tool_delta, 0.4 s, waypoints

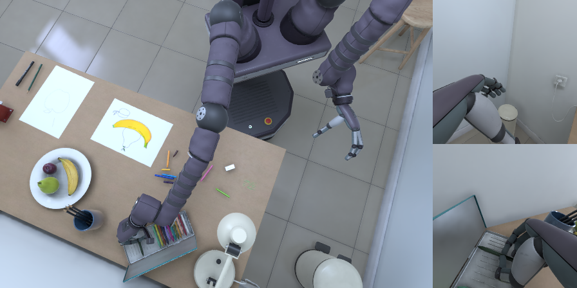R -305 1079 -108, 11 94 -33, -94 0 -33, 0, tips 17 31 122, 17 49 123, 7 36 71, -9 34 63, -22 34 56. L 407 923 232, -35 67 -66, -70 28 66, 114, tips 15 24 137, 21 -109 141, 4 -109 141, -13 -110 136, -28 -111 118. Camera 1102, -1 97 25, 100 1 0

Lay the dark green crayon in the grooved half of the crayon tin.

R495503515t500504499i501497499m500500499r500500500l500500500 L500500500500500500500
